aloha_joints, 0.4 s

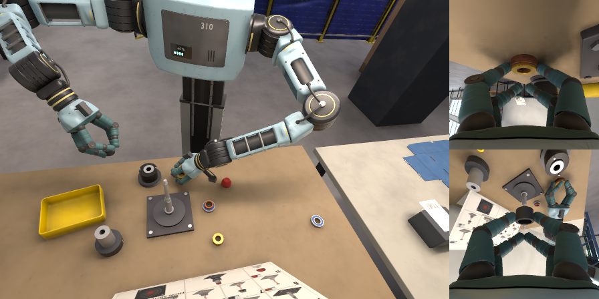R joints 96 73 -103 120 -69 49 51, 441 -154 1085, 17 62 -76, -97 26 0, 22, tips 18 -18 131, 19 20 131, -19 7 127, -19 -7 127. L joints 69 37 -112 105 -83 31 37, 330 -9 876, -17 -62 -76, 97 -26 0, 36, tips 18 26 131, 19 -26 131, -19 -10 127, -19 10 127. Torso joints 801. Base. Camera 814 144 1544, -69 0 -73, -12 99 11
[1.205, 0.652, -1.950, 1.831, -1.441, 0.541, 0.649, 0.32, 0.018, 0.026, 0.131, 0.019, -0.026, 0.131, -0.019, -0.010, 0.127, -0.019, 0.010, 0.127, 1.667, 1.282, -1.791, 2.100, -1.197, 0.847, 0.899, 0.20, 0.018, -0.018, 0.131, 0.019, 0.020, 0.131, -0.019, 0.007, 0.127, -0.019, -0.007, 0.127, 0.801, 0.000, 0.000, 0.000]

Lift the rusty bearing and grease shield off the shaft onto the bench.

[1.204, 0.653, -1.952, 1.832, -1.445, 0.538, 0.650, 0.37, 0.018, 0.029, 0.131, 0.019, -0.030, 0.131, -0.019, -0.012, 0.127, -0.019, 0.012, 0.127, 1.668, 1.282, -1.791, 2.100, -1.197, 0.848, 0.899, 0.06, 0.018, -0.009, 0.128, 0.019, 0.003, 0.125, -0.019, 0.005, 0.126, -0.019, -0.006, 0.126, 0.801, 0.000, 0.000, 0.000]
